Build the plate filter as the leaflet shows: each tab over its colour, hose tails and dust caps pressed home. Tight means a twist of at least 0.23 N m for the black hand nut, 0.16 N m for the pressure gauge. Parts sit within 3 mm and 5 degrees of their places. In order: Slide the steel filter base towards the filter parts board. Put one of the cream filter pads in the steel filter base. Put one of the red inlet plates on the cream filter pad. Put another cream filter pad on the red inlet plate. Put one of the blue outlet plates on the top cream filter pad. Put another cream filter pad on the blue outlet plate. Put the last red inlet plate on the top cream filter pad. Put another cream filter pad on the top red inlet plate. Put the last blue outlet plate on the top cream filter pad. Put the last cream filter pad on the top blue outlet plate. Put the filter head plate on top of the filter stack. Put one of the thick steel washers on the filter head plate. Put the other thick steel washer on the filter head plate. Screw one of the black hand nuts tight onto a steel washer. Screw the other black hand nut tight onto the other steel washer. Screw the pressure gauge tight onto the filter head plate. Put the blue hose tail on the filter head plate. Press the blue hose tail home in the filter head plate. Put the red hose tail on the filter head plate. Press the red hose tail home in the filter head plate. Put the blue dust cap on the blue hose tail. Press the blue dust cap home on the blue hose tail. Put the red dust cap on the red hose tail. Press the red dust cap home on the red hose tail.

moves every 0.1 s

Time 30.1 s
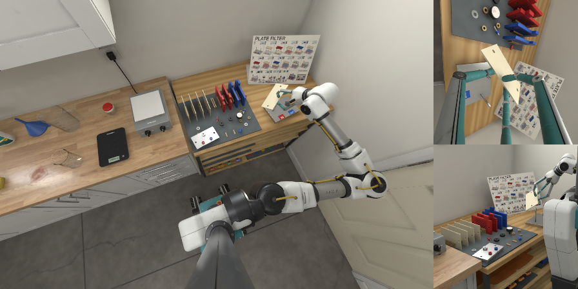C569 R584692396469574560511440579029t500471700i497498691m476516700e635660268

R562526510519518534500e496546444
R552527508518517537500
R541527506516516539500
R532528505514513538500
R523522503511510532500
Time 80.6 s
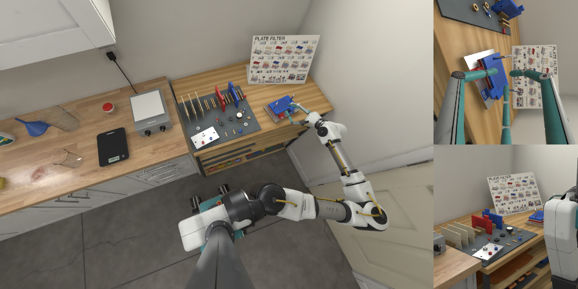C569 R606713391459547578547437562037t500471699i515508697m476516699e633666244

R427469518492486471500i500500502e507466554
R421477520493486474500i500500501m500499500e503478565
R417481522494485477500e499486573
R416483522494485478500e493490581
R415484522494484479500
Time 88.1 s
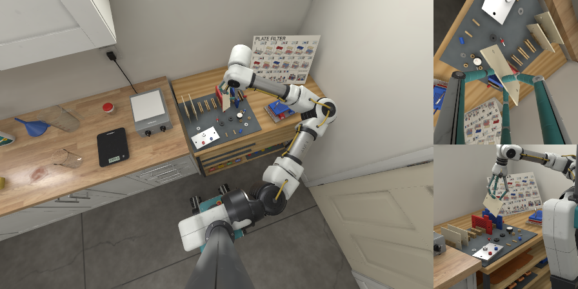C569 R513685394489596524451473583029t500470700i496498690m475515699e598641333

R582498474503517507500
R583500478504517508500
R583503483506517510500
R583507490509517512500
R583511497512517514500
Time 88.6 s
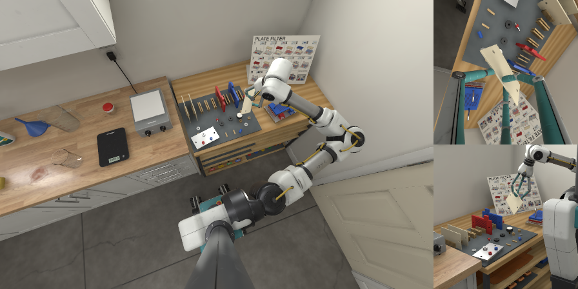C569 R544686388483593534474463589029t500470700i496498690m475515699e622650307

R583515504515517517500e542528405
R583518510517516519500
R583520514518516522500
R582522516519515523500
R580523516519515525500
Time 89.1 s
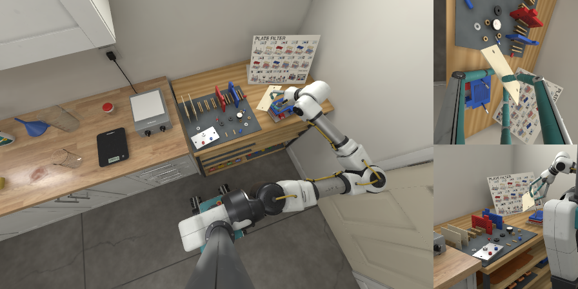C569 R575691393470577556506443582029t500470700i496498690m475515699e634658272

R576524515519516527500
R568525513518516531500e496538447
R559526511517517535500e493547460
R548527509516515538500e490554471
R539528507514514538500e487556482
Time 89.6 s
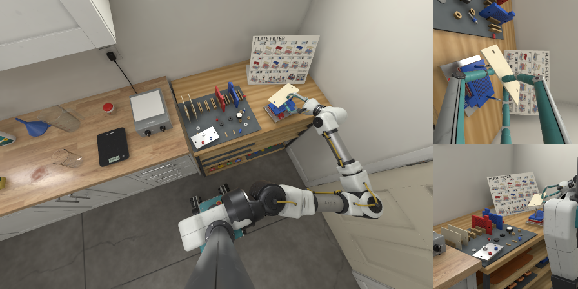C569 R599700401458546578547438562029t500470700i496498690m475515699e633672252

R529523506511510532500
R520516504508507525500
R510508502505504515500
hold
hold
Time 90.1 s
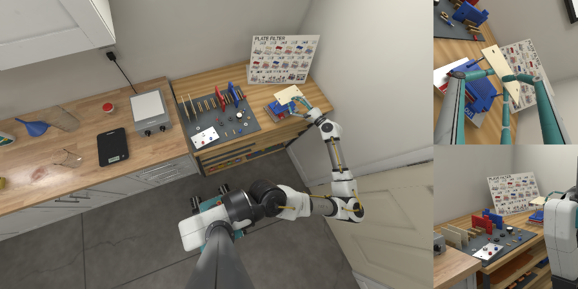C569 R608705403455523586571451550029t500470700i496498690m475515699e629686248

hold
hold
hold
hold
hold
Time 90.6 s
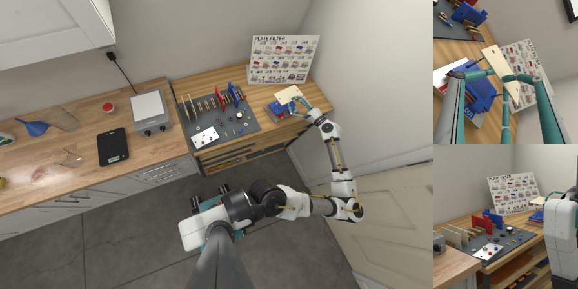C569 R608705403455523586571451550029t500470700i496498690m475515699e629687248

hold
hold
hold
hold
hold
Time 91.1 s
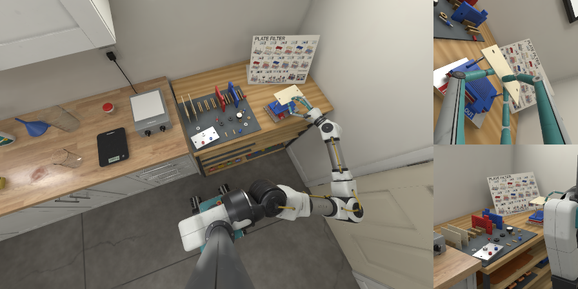C569 R608705403455523586571451550029t500470700i496498690m475515699e629687248

R498501500
R498504500499499500500
R498509500
R498512499498499499500
R498514499
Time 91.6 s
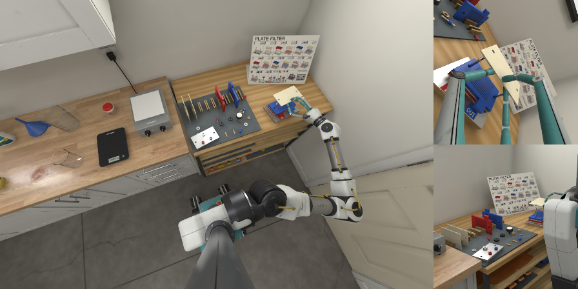C569 R608708403454524586571452551029t500470700i496498690m475515699e629687249

R498512499
R499511499
R499510499
R499507499
R499504499
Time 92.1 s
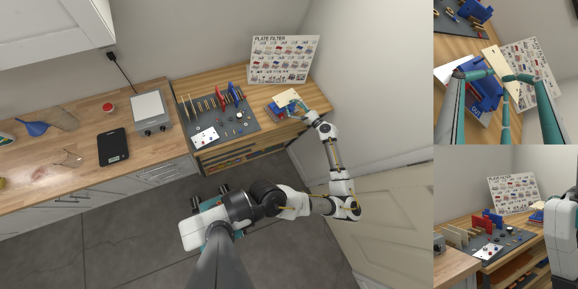C569 R607713403454525585571452552029t500470700i496498690m475515699e628689249

R499502499
hold
hold
hold
hold
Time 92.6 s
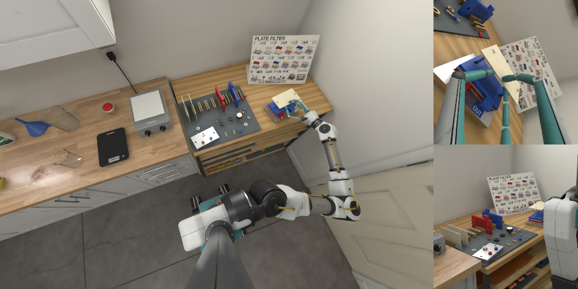C569 R607714403454525585570451552029t500470700i496498690m475515699e628689249

R499501499499500500500
R499506499498500499500
R499513500496500498500
R498519500494500496500
R498522500492500495500
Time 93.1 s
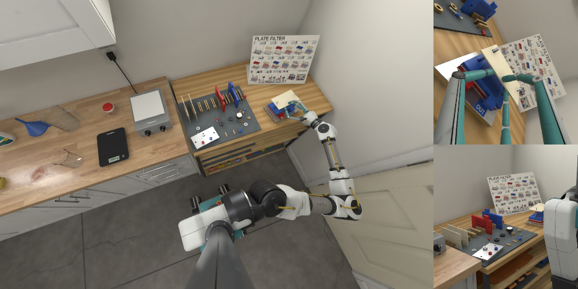C569 R607717403455529585570452553029t500470700i496498690m475515699e629687250

R498521500491500495500
R498516501492500496500
R498511500493500497500
R498505500
hold
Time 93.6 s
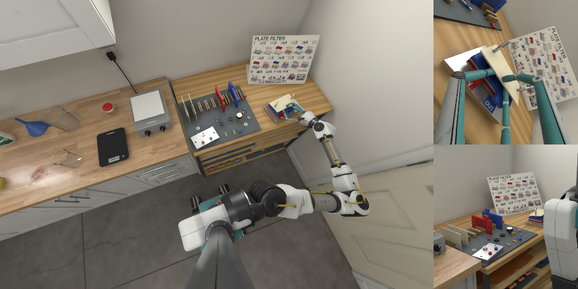C569 R607725404456539581567454558029t500470700i496498690m475515699e631680253

hold
hold
Rt500501500i514508508m500499501
Ri523513509
Rt500502500i523513509m499498502
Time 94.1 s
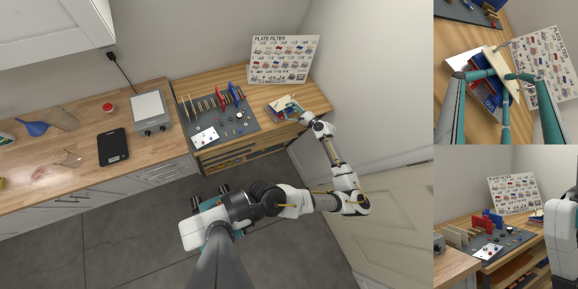C569 R607725404456540581567455559031t500471700i507505697m475515700e632680254

Rt500501500i519511504m499499501
Rt500499500i503502500m500500499
Rt500499500i496498498
Ri493496498
Rm500501500
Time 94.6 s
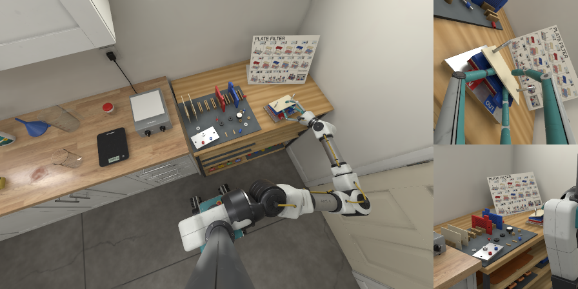C569 R607725404456540581567455559039t500471700i517511698m475514699e632680254

Ri498499499
hold
hold
R501498495
R503498491
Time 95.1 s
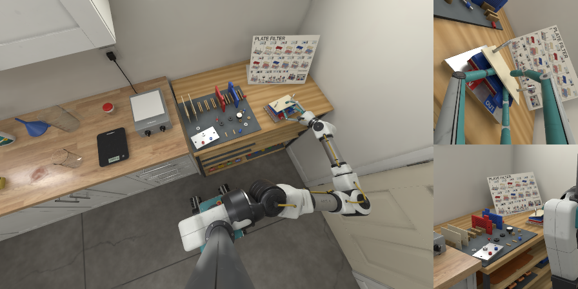C569 R607725403456540581567455559038t500471700i515509697m475514699e632680254

R508497482e496510485
R511495475500500499500e495511479
R512488471500499496500e496505475
R508480472499498492500e499494478
R497466481497495486500i500500501e504478488
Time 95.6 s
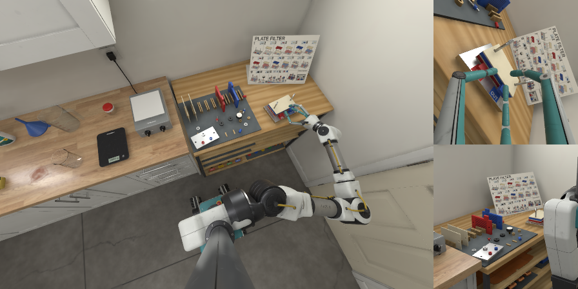C569 R611723395457541580565453559038t500471700i515509697m475515699e630681245

R483455491495492481500i500500502e508466501
R466451503493490477500i500499502e511458518
R453453513493489476500e510461535
R440462522493489477500e509465547
R432469527494489479500e505473559
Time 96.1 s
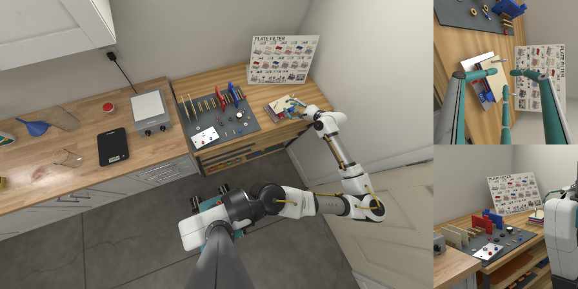C569 R600708396462559571542443570038t500471700i516509700m475515699e634667252

R427478530494489480500
R424481532494488482500
R423483533494488482500
R422483532493487482500
R421485530492485480500
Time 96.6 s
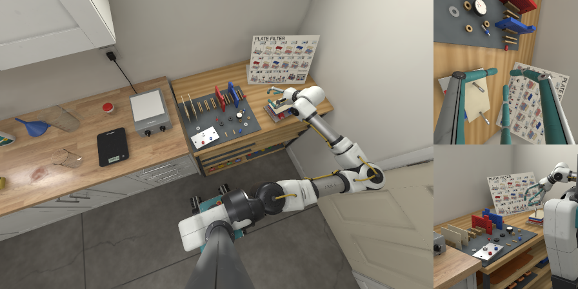C569 R572701407468574560515442580038t500471700i516509700m475515699e632658280

R420487528491483479500
R418490524489479477500
R417493521487476476500e444478596
R416495519485473475500
R415497517483470475500
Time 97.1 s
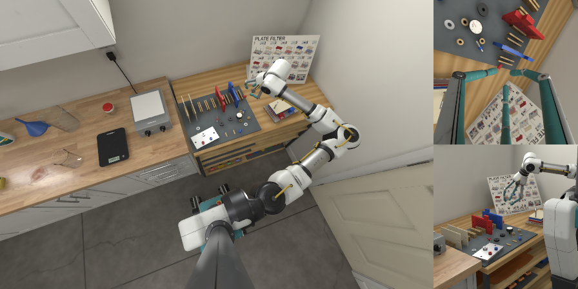C569 R542700416479589540476456586038t500471700i516509700m475515699e615650317

R415499515481468475500
R415502513480466477500
R418506512480468481500e393478563
R424510510482472485500e395484549
R440511508486479489500e413491533
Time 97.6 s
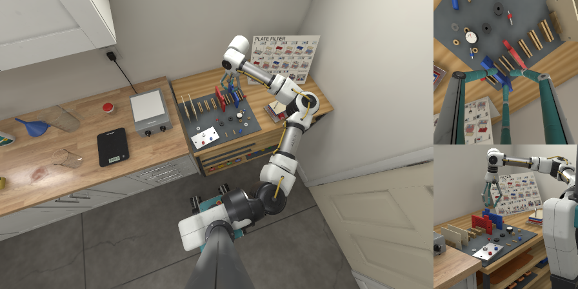C569 R512703420496600509433491573038t500471700i516509700m475515699e577641345

R457510505491486493500e437498520
R476507502495492497500
hold
hold
hold
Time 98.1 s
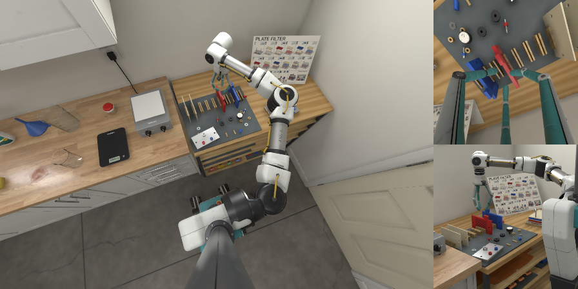C569 R503706421501600500424501565038t500471700i516509700m475515699e562640350

hold
hold
R499498498
hold
hold
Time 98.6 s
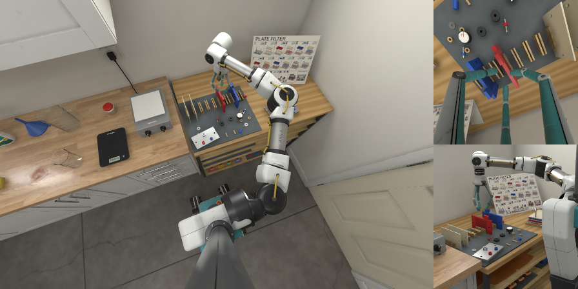C569 R502706421501600500424501565038t500471700i516509700m475515699e562641350

R500498498
hold
hold
R500506498
R499516498500500499500
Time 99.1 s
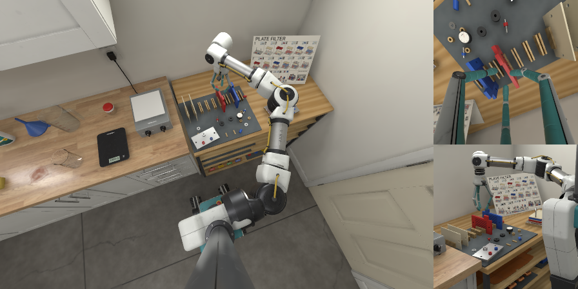C569 R502706421501600500424501565038t500471700i516509700m475515699e562641350

R499530498
R499539498501500499500
R499541498
R498536498
R497524498
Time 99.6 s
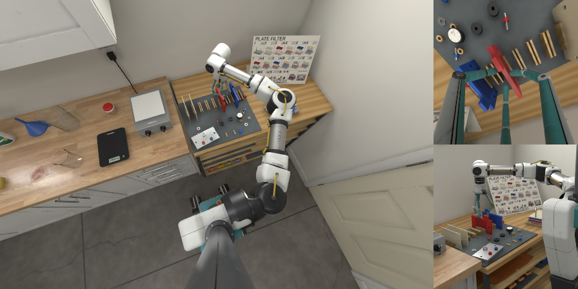C569 R502719420502600501424501565038t500471700i516509700m475515699e562647351

R496513497
R496505497
hold
hold
hold
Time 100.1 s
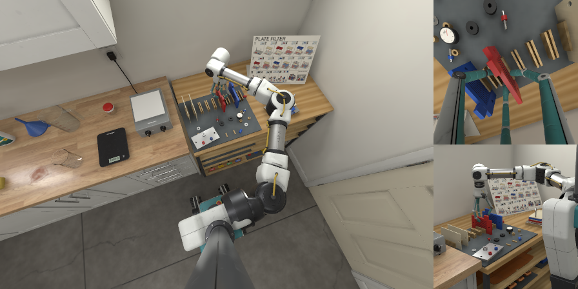C569 R501723420502600501424501565038t500471700i516509700m475515699e562649351

hold
Ri490495500
Ri477487490
Ri478487490
Ri481489490
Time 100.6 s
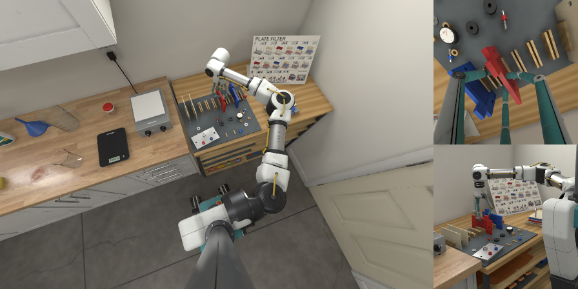C569 R501723420502600501424501564030t500470700i505502697m474514700e562649351

Rt500502499i478488488m502501500
Rt500503499m503502500
Rt500505499m504503500
Rt500506499m506504499
Rt500508499m507505499
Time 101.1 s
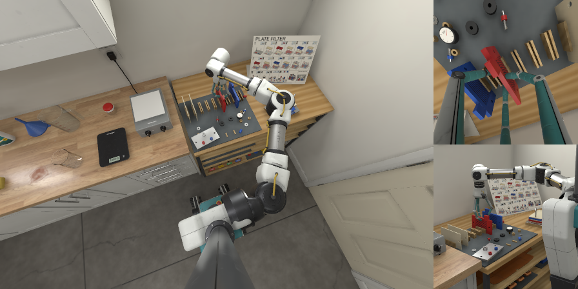C569 R501723420502600501423501564030t500470699i504502696m474514700e563649351

hold
hold
hold
R499492499e498495500
R499485499
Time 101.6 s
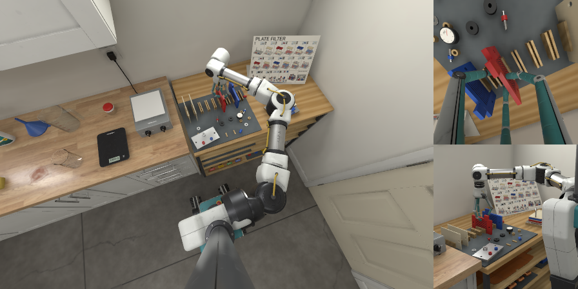C569 R501723420502600501423501564029t500471700i504503697m474515700e563649351

R500469499502500501500
R500453497504500502500
R500437496507500504500
R502426495509500505500t500499500m502499500e521472489
R509426493510502506500t500498500m505499500
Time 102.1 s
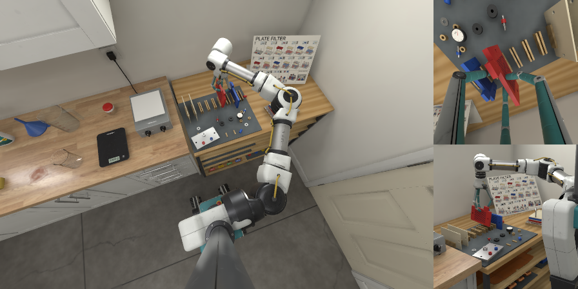C569 R502706420499600507423495564030t500471700i502503696m472514700e567641349

R519432489511505506500t500498500m508500499
R535449483510510507500t500501499m513505498
R551464478508514507500t500504499m517508497
R565478473506518508500t500507499m519511496
R573487470505520508500e573511456
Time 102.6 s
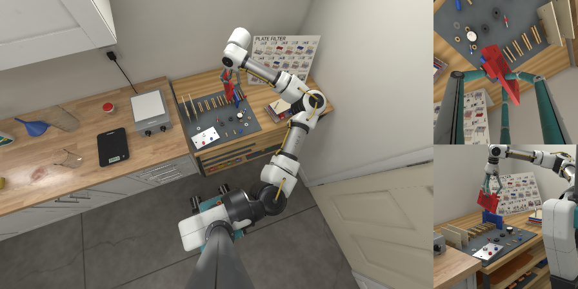C569 R515687415492598520433480572030t500469699i504502696m475514699e587637340

R577492469504521509500e573514449
R579495467504521509500
R580497468505522510500
R580499470506522512500
R580504474509522515500
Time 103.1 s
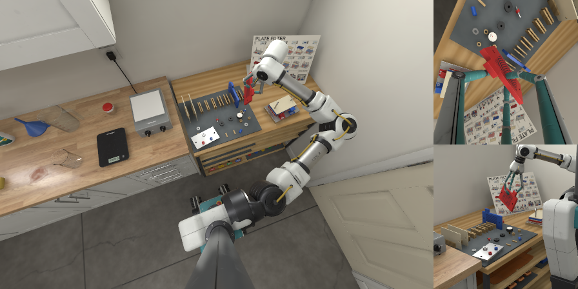C569 R542685406487595529457468584030t500470699i505502696m477516699e614644318

R581508478512521517500
R582515482516521521500
R582519486519520524500
R582525489522519528500e531543388
R581527492524518531500e519544392
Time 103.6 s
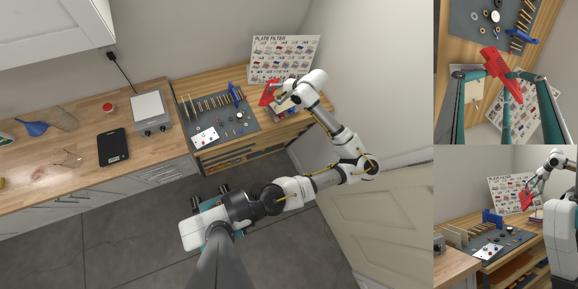C569 R575690401473580554497443582030t500470699i505502696m477516699e632658282

R576530494525517534500e508545401
R568530496524517537500e498547419
R557530497522516539500e491550438
R546528498520514540500e485557456
R537528497517512540500e478569472
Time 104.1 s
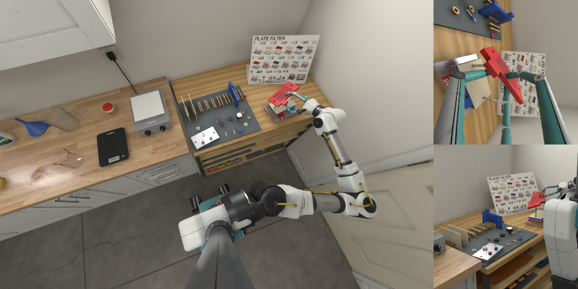C569 R599700402457542580544432559030t500470699i505502696m477516699e632677251

R529526498515509538500
R520521499512506532500
R511514500509503524500t500501500m497498501
R504507500t500502500m495496502
R501502500503500507500t500503500m495496502
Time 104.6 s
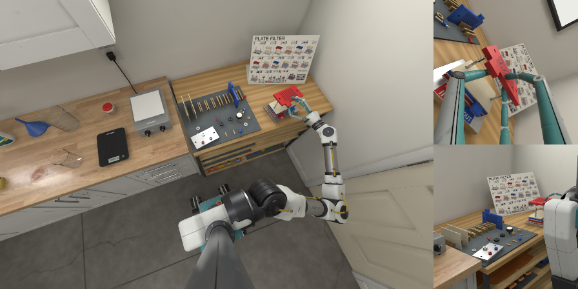C569 R608706402454510588573449544030t500469700i500501695m469510700e623700247

R499500499501500503500t500505500m504503501
Rt500507499m514510499
Rt500508498m520511497
hold
hold
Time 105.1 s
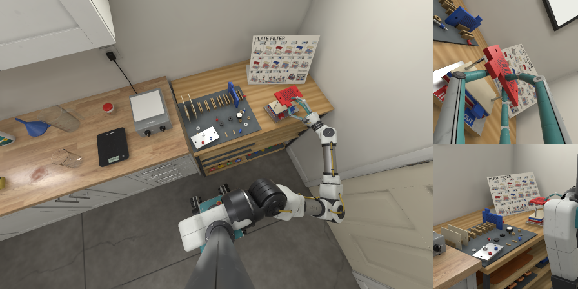C569 R608706402453508588575450544030t500471700i502503695m472514700e622702247

hold
hold
R499499499500500497500
R499500499500500494500
R498503500500500490500
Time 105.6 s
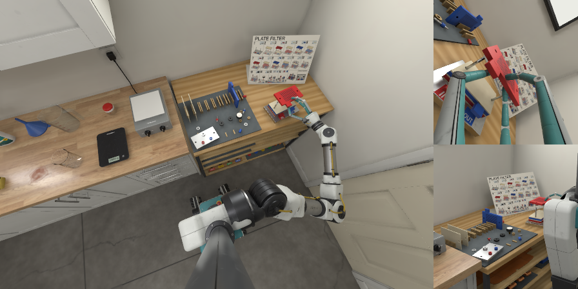C569 R608706402454509588574449544030t500471699i502503695m472514700e622702247

R497505500500499488500
R497507500500499489500
R498509500500499492500
R498509499
R499508499500500498500
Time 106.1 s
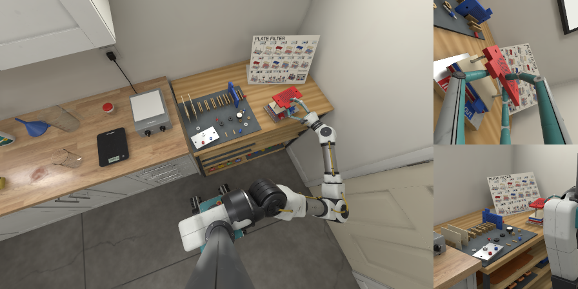C569 R607710402454515588566440545030t500471699i502503695m472514700e624699247

R499506499
hold
R499501499
hold
hold
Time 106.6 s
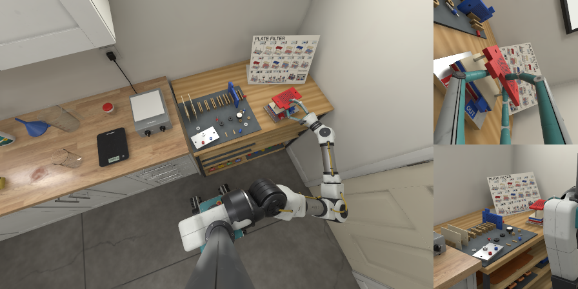C569 R607712402454516588566440545030t500471699i502503695m472514700e623700248

hold
hold
hold
hold
hold
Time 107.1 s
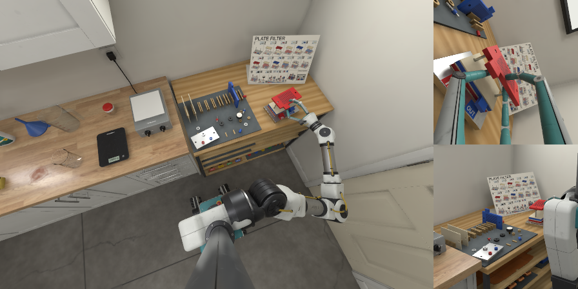C569 R607712402454516588566440545030t500471699i502503695m472514700e623700248

hold
R499499500500500501500
R499499499500500502500
R499500499500501504500
R499500499500501506500
